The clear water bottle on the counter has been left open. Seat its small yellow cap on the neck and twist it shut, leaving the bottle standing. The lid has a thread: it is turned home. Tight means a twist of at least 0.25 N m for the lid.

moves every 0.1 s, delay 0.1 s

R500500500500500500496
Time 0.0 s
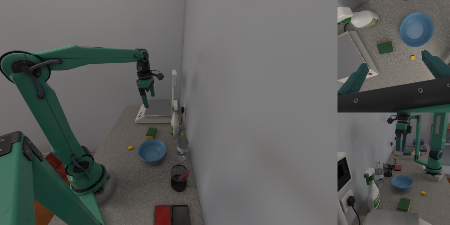C530 R473564395508599509485510402110

R501500500500502500500
R502500499501506500487
R507501495503518500500
R513503491505532500487
R522508485508546500500
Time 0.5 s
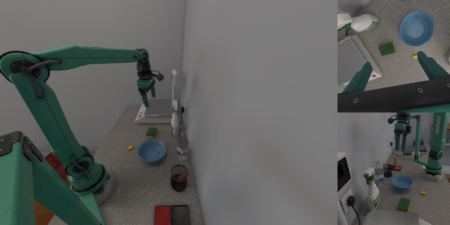C530 R474564394509599510473512405083

R531513480511556500494
R538518474515562499500
R543523471517564498500
R546526469520563497500
R548527468521563497500
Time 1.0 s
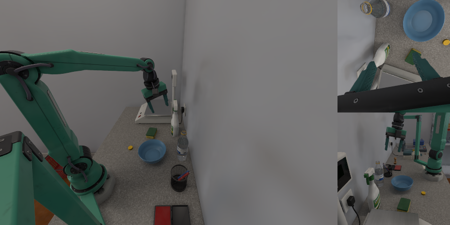C530 R489571385522596517410527464075

R547528468523561498500
R544528469524560498500
R538527473526556498500
R531525478527553499500
R522522485526547500500
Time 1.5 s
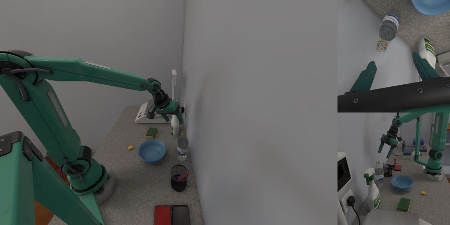C530 R509585372544587521427521565075

R513518491523539502500
R506512495517528502500
R502506498511516501500
R501502499505507500500
hold
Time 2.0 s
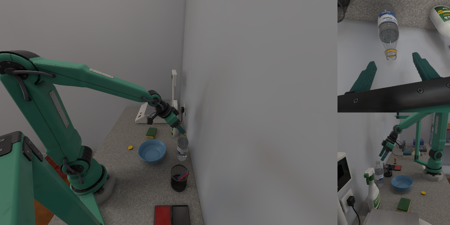C530 R513590369551583523458501591075

hold
R500501500500500500500
R501502501
R504506501
R509513502
R514520503500501500485
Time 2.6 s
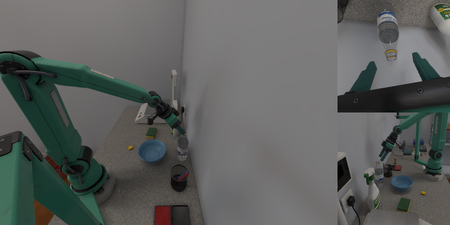C530 R514591370552582523459500591075

R517525503
R518525503500501500477
R514519502
R509512502
hold
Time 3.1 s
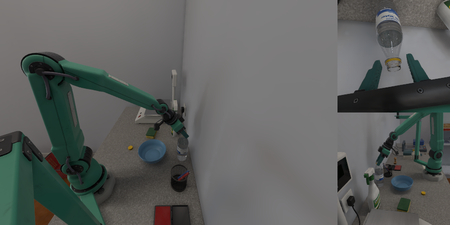C530 R520601371552583522460500592052

R501502500
hold
R500500500500500500492
R500500500
hold
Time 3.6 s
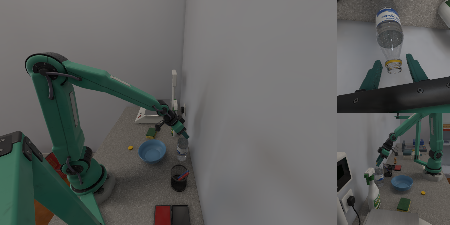C530 R521601371552583522460500592044

R500501500
R500501500500500500460
R500501500500500500460
R500500500500500500490
R500501500500500501490
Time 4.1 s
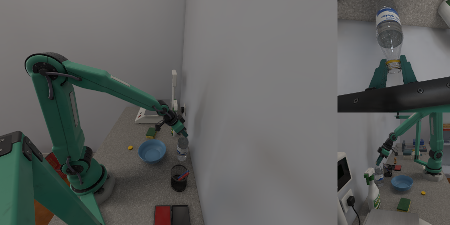C530 R521601371552582522460500592027

R500502501500500501490
R500502501500500500490
hold
hold
hold
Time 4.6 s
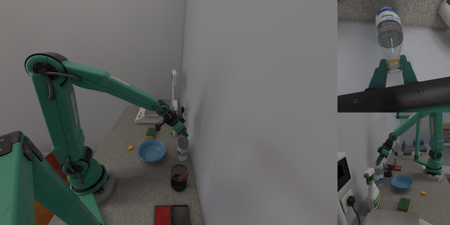C530 R521601371552582522461500592027

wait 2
R500501500
R500499500
R500496500
R499493500
R498490501
R496490500
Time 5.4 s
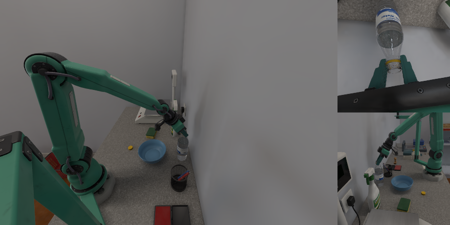C530 R521600371552583522461500592027

R490493500
R484495499500499500500
R479496499500498500500
R477498498500498500500
R479499499500498500500
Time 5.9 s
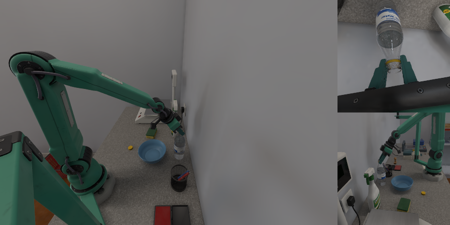C530 R514598371551583523459500591027

R482501499
R489504499500499500500
R494506499
R498507500
R499507500
